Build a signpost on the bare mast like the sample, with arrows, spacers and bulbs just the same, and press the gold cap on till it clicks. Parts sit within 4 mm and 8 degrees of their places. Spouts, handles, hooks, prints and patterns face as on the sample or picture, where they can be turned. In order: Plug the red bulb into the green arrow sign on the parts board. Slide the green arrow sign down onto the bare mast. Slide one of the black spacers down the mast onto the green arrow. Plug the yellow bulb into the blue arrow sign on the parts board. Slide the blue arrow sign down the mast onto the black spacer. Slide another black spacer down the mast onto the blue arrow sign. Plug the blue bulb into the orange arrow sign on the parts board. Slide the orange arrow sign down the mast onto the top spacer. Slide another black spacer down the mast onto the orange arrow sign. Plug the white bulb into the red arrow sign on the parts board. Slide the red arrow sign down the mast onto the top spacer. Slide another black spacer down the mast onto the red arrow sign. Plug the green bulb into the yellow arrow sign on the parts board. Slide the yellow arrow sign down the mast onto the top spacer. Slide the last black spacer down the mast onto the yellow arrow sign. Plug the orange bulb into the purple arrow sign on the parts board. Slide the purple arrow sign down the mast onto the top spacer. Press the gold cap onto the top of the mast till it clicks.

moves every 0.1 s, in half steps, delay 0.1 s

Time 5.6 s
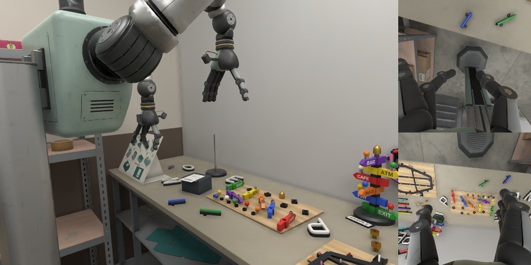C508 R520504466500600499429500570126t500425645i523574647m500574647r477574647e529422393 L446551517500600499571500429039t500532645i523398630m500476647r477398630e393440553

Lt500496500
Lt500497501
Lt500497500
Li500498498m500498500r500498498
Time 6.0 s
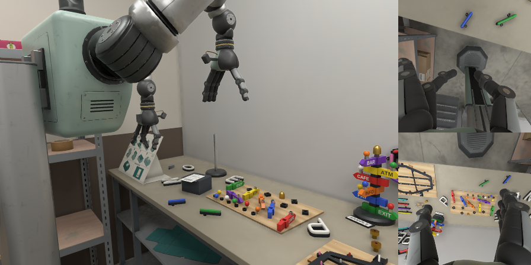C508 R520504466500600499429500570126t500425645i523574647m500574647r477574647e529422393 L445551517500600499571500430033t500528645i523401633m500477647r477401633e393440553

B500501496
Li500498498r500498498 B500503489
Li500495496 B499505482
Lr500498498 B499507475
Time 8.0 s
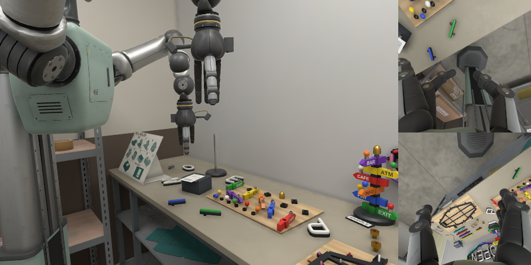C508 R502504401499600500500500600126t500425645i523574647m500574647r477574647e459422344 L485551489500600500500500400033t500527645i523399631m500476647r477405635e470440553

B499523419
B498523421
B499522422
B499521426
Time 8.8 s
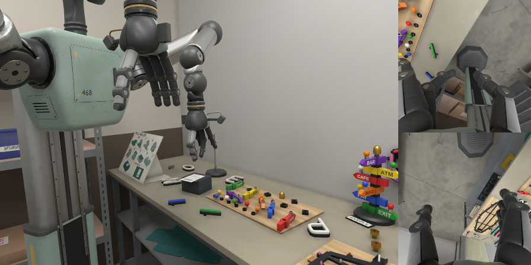C508 R470504375499600500544500590126t500425645i523574647m500574647r477574647e406422343 L494551462499600500456500410033t500527645i523399631m500476647r477405635e511440525

B499515449
B499513455
B499511461
B499509467
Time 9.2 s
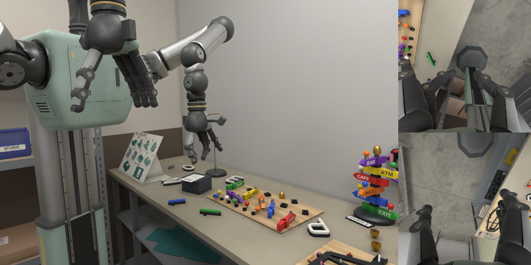C508 R458504371499600500557500582126t500425645i523574647m500574647r477574647e389422349 L495551453499600500443500418033t500527645i523399631m500476647r477405635e521440512

B499507474
B499506482
B500504489
hold
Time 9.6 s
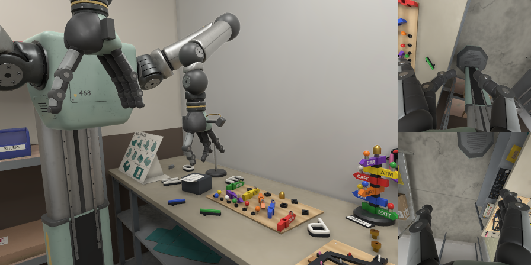C508 R451504369499600500563500578126t500425645i523574647m500574647r477574647e380422353 L494551448499600500437500422033t500527645i523399631m500476647r477405635e525440505

hold
hold
hold
hold
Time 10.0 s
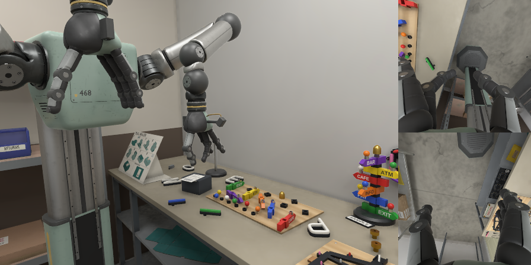C508 R452504369499600500563500577126t500425645i523574647m500574647r477574647e379422353 L495551448499600500437500423033t500527645i523399631m500476647r477405635e526440504

hold
hold
hold
hold
L510504504500492498500
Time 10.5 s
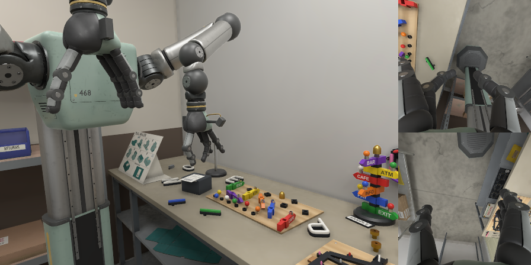C508 R451504369499600500563500577126t500425645i523574647m500574647r477574647e379422353 L494551448499600500437500423033t500527645i523399631m500476647r477405635e526440504

L522508507498484498500
L538514513498474496500
L553520519496462494500e519542539
L563526530496452494500e519550549
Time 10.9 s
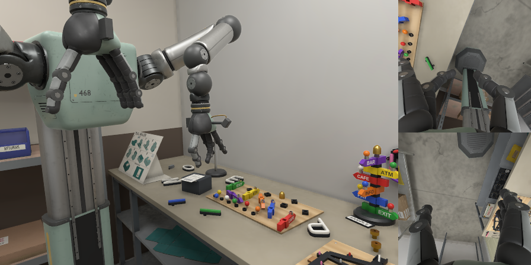C508 R451504369499600500563500577126t500425645i523574647m500574647r477574647e379422353 L500553449501600499446500416033t500527645i523399631m500476647r477405635e527442507

L569530540498444492500
L567532548498440490500e511544552
L564534554498440490500e510552556
L558534560500440490500e505546552
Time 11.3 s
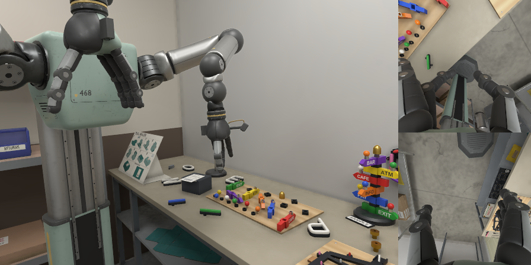C508 R452504369499600500563500577126t500425645i523574647m500574647r477574647e379422353 L515559456507600499484500401033t500527645i523399631m500476647r477405635e530452519

L552534565502440490500e501534542
L548536571504440490500e499528538
L542538571504440490500e499528534
L538542575504438490500e497528532
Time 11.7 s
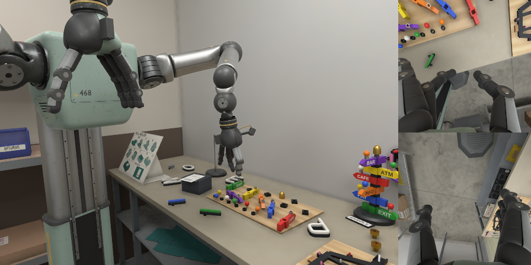C508 R452504369499600500563500577126t500425645i523574647m500574647r477574647e379422353 L527567471513599504529500404033t500527645i523399631m500476647r477405635e531460530

L534544579506440490500
L530546579508442492500
L526548577508440492500
L524554577508440492500e497542522
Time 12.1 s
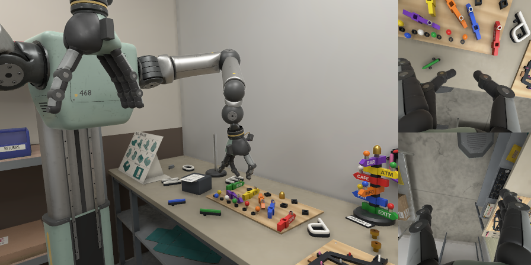C508 R452504369499600500563500577126t500425645i523574647m500574647r477574647e379422353 L536577488515598515569501428033t500527645i523399631m500476647r477405635e530467538

L522556575508440494500e497546520
L518560572508442496500
Re504500500 L516562566508444496500e500542500
L512558554508452498500e502540492
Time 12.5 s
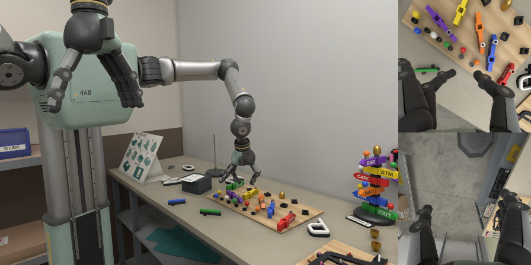C508 R452504369499600500563500577126t500425645i523574647m500574647r477574647e379422353 L541590505509596527594500467033t500527645i523399631m500476647r477405635e529476543

L507548540506462500500e504532486
L505532526504474498500
L500516514502484498500
L498508506502492500500
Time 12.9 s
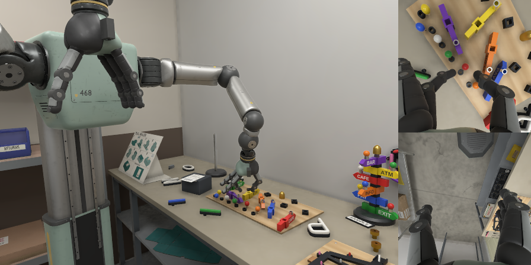C508 R452504369499600500563500577126t500425645i523574647m500574647r477574647e379422353 L543601514501594533600500496033t500527645i523399631m500476647r477405635e529482542

L498504504502496500500
hold
hold
L498498500
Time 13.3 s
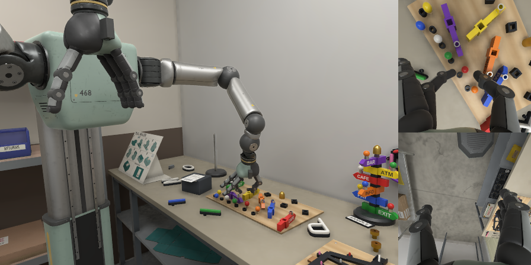C508 R452504369499600500563500577126t500425645i523574647m500574647r477574647e379422353 L543603515500594534600500501033t500527645i523399631m500475647r477405635e529483541

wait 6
L496498500
hold
hold
hold
L498510500
L498522500e502520490
L500530500500498500500e500528492
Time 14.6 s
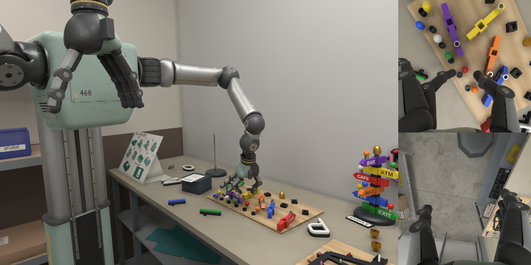C508 R452504369499600500563500577126t500425645i523574647m500574647r477574647e379422353 L543604515500594534600500501033t500527645i523399631m500475647r477405635e529484540

L500534500
L500534500
L498530500
L498524500e498524494
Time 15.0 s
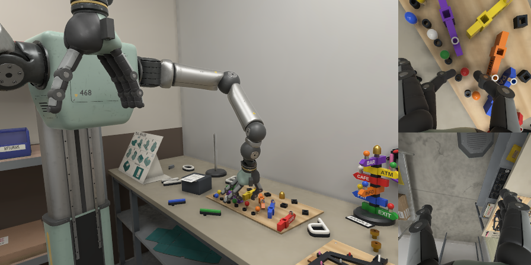C508 R452504369499600500563501577126t500425645i523574647m500574647r477574647e379422353 L544612515499594534600501501033t500527645i523399631m500476647r477405635e530489538

L498518498e496522500
L496510500
hold
L498498500
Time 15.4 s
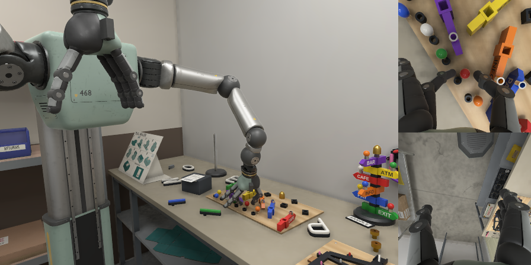C508 R452504369499600500563500577126t500425645i523574647m500574647r477574647e379422353 L544616515499594534600501502033t500527645i523399631m500475647r477405635e529493537

hold
Lt500498500i500498498m500502500r500493494
Lt500495500m500505500
Lm500505500r500493494
Lt500495500m500505500
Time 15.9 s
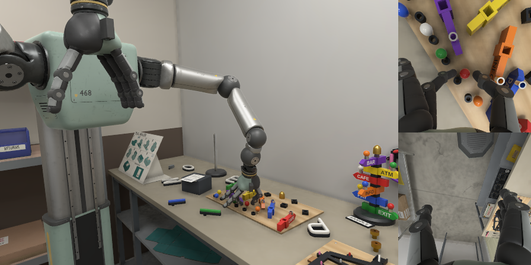C508 R452504369499600500563500577126t500425645i523574647m500574647r477574647e379422353 L544616515499594534600500502028t500524645i523400632m500478647r477401633e529493537

Lt500495500m500505500
Lt500495500m500505500
Lt500495500m500505500
Lt500498500m500502500
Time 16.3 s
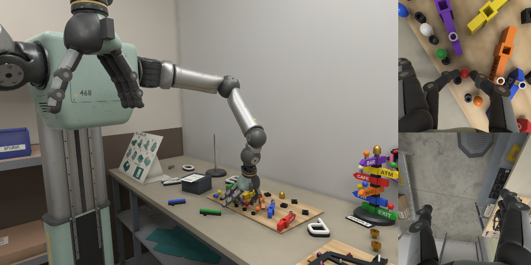C508 R452504369499600500563500577126t500425645i523574647m500574647r477574647e379422353 L544616515499594534600500502018t500519645i523400632m500483647r477399630e529493537

Lt500488495i500499499m500519491r500501500
Lt500477488i500501501m500537478r500503503
L498496500t500468481i500505504m500546466r500506505
L498482500i500506505m500545467r500506505
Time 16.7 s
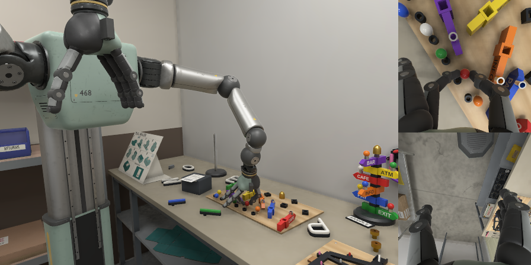C508 R452504369499600500563500577126t500425645i523574647m500574647r477574647e379422353 L544616515499594534600500502014t500517644i523402633m500486646r477402633e529493537

L498464500t500469482i500507505m500545467r500507505
L498452504498496500500i500506504
L498448510498490500500t500470483r500504503
L501460518500478500500i500505503r500505503
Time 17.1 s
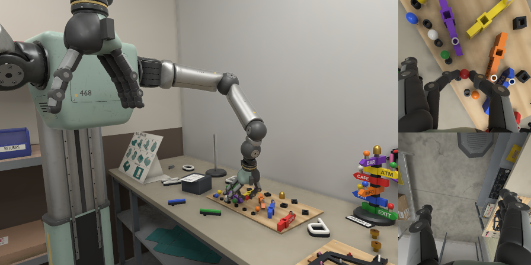C508 R452504369499600500563500577126t500425645i523574647m500574647r477574647e379422353 L544608516498594533600500504013t500516643i523410639m500485646r477409639e528490541

L501478526500468500500i500506503
L503488540498456500500i500506503r500502501
L506490554498444502500i500505503r500503501
L506492568498438502500i500505503r500503502
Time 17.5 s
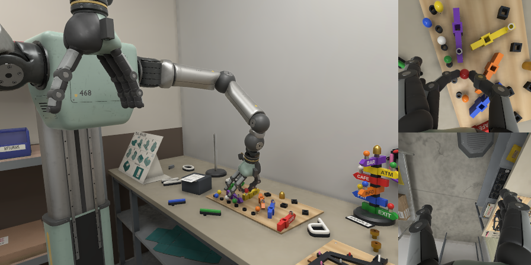C508 R452504369499600500563500577126t500425645i523574647m500574647r477574647e379422353 L545604523489594531595501531013t500516643i523416642m500485646r477413641e526487548

L506492576498436500500i500505502r500504502
L504492582498436500500i500502501r500504502
L504490582498436500500i500501500r500502501
L504492586500436500500i500502500r500502501
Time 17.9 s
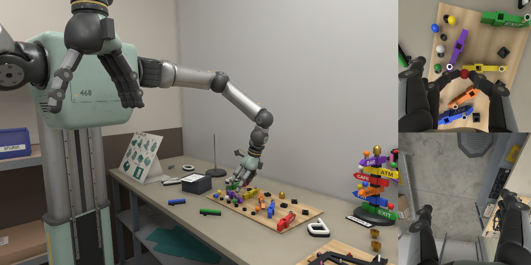C508 R452504369499600500563500577126t500425645i523574647m500574647r477574647e379422353 L547602540475595520569502572013t500516643i523420645m500485646r477418644e521486558

L504494584500438500500
L506496586498436500500
L504496586498436500500
L504498584500436500500
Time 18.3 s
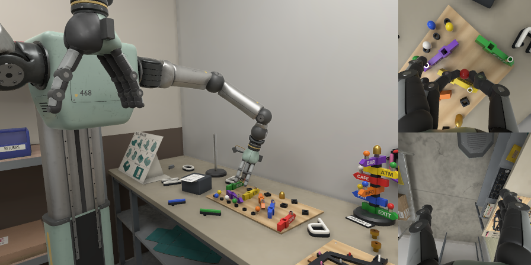C508 R452504369499600500563500577126t500425645i523574647m500574647r477574647e379422353 L548602558468595506527503596013t500516643i523423645m500485646r477419644e515486566

L504498578500436500500
L504500574498436498500
L504502570498436498500
L504504562500438500500
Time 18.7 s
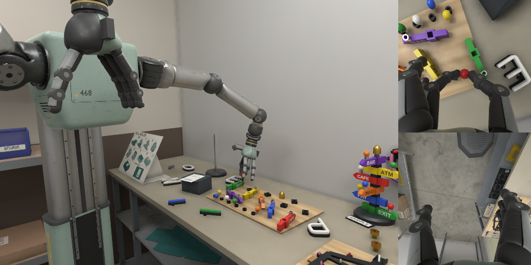C508 R452504369499600500563500577126t500425645i523574647m500574647r477574647e379422353 L550602575469595489478505597013t500516643i523423645m500485646r477419644e513487569

L504506556500440500500
L503506544500448500500e496510502
L501506534500456500500
L501502520500470500500
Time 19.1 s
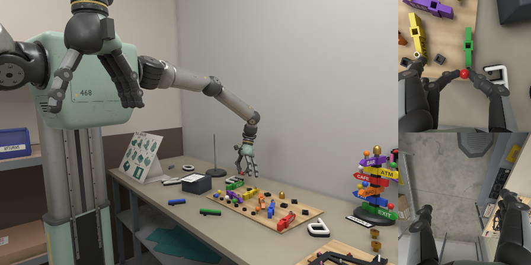C508 R452504369499600500563500577126t500425645i523574647m500574647r477574647e379422353 L551604586476594477439504579013t500516643i523423645m500485646r477419644e512490569

L496500514500484500500
L498500506500490498500
L498500502500494498500
L496498500500498500500
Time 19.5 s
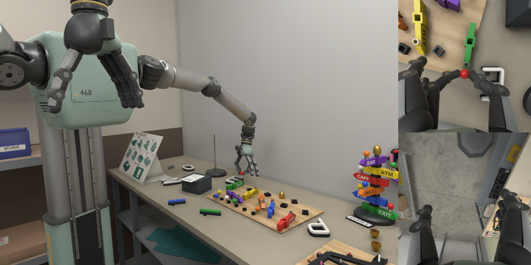C508 R452504369499600500563500577126t500425645i523574647m500574647r477574647e379422353 L552605589479594473430505571013t500516643i523423645m500485646r477419644e510491570

L498498500
hold
hold
hold
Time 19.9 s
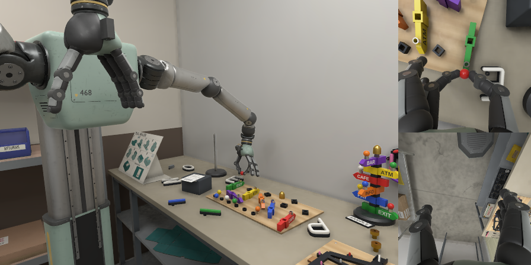C508 R452504369499600500563501577126t500425645i523574647m500574647r477574647e379422353 L552605589479594473429504571013t500516643i523423645m500485646r477419644e511491570

L496496500500498502500
hold
L496498500500500500500
L496498500
hold
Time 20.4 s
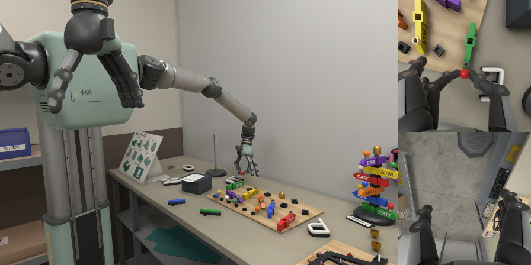C508 R452504369499600500563501577126t500425645i523574647m500574647r477574647e379422353 L552605589479594473429504570013t500516643i523423645m500485646r477419644e511492570

L496498498
L492500496
L486500492
L484500490
L484502490
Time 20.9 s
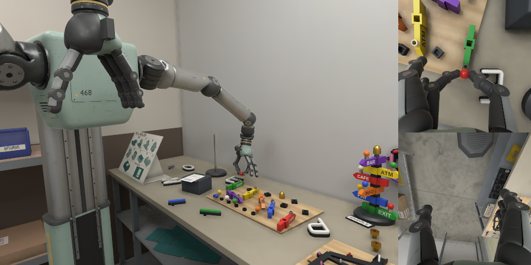C508 R452504369499600500563501577126t500425645i523574647m500574647r477574647e379422353 L550605588479594473429504570013t500516643i523423645m500485646r477419644e510490571

L488504492
L492506494
L496510496
L498514498
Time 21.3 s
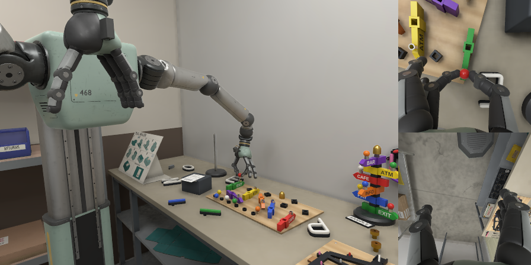C508 R452504369499600500563500577126t500425645i523574647m500574647r477574647e379422353 L548607587479594473429504570013t500516643i523423645m500485646r477419644e509489573

L496510500
hold
L496498500500500498500
hold
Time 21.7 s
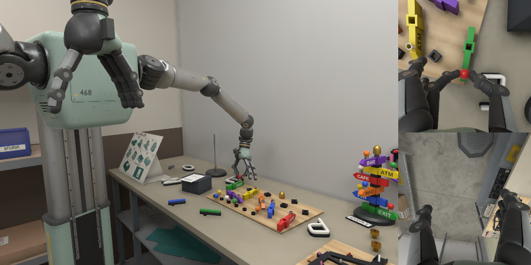C508 R452504369499600500563500577126t500425645i523574647m500574647r477574647e379422353 L548609586479594473429504570013t500516643i523423645m500485646r477419644e509490572

hold
L498506500
L498512500
L498512500
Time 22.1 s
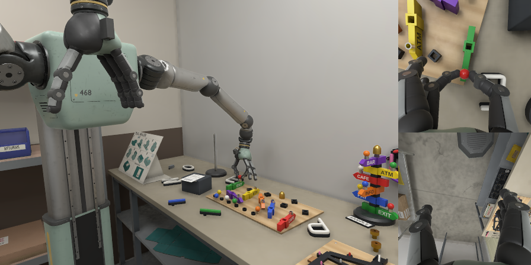C508 R452504369499600500563500577126t500425645i523574647m500574647r477574647e379422353 L548610587479594473429505570013t500516643i523423645m500485646r477419644e509490572

L498510500
hold
L498506498
hold
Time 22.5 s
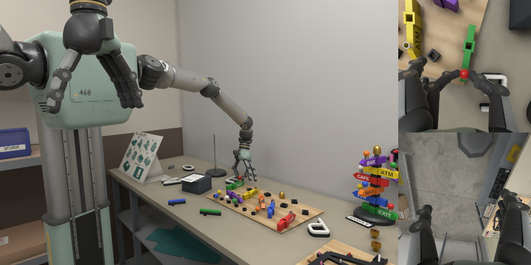C508 R451504369499600500563500577126t500425645i523574647m500574647r477574647e380422353 L548610587479594473429505570013t500516643i523423645m500485646r477419644e509492571

hold
L498502498t500484493m500527487
L496498500t500499500m500501500
L496498500t500501500m500500501
Lm500500499
Lt500501499m500501499
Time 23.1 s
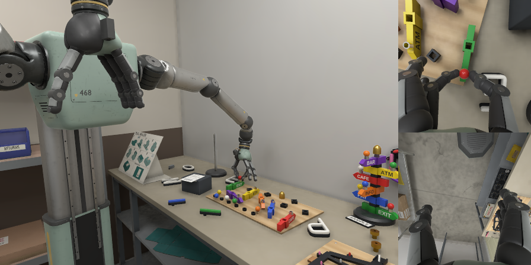C508 R452504369499600500563501577126t500425645i523574647m500574647r477574647e380422353 L548610587479594473429505570016t500517644i523423645m500483647r477419644e509491572

Lt500501500i500498499m500500499r500499499
Lt500505500i500495498m500495500r500496498
L498496498t500508501i500486493m500493500r500487492
L498486498t500508501i500485492r500486492
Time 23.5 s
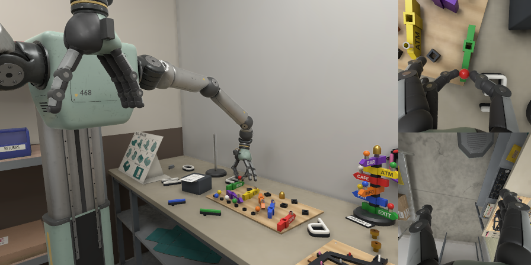C508 R452504369499600500563500577126t500425645i523574647m500574647r477574647e379422353 L548610587479594473429504570020t500519644i523421644m500482646r477418644e509491572

L496472496502502500500t500504501i500484490m500497500r500487491
L490466490506502496500i500488491r500490492
L484470482512504492500i500491493r500493494
L477482477518506485500r500495496
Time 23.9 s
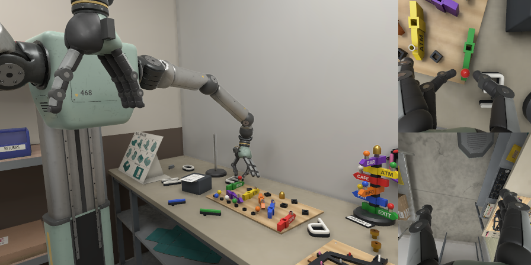C508 R452504369499600500563501577126t500425645i523574647m500574647r477574647e379422353 L548606586480595475430504571032t500525645i523403634m500476646r477403634e507486575

L475494475521508479500r500497497
L475508479521508477500i500499499
L478520485517508482500
L484522492514506486500
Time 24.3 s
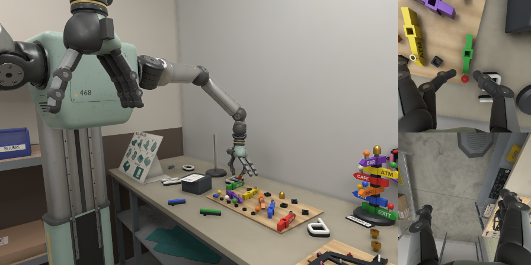C508 R451504369499600500563500577126t500425645i523574647m500574647r477574647e379422353 L544605581493599491434502575032t500525645i523398630m500476646r477398630e498476583

L490518498508502492500
L492512500506502496500
L492506500504502498500
L494502500
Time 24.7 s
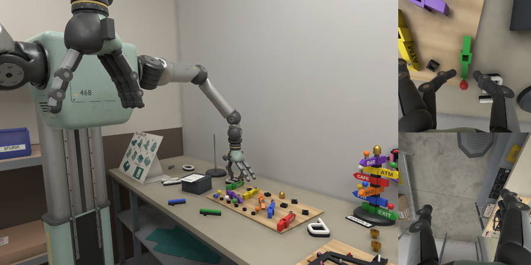C508 R452504369499600500563501577126t500425645i523574647m500574647r477574647e380422353 L542609580499600498436501577032t500525645i523398629m500476646r477398629e497475584

L496498500502500500500
L498498500
hold
hold
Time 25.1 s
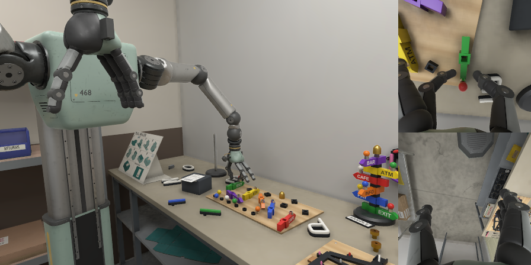C508 R452504369499600500563500577126t500425645i523574647m500574647r477574647e379422353 L541610581500600500437500577032t500525645i523398629m500476646r477398629e497475584

hold
hold
L498506498t500499500m500501500
L500514498t500498500m500503500
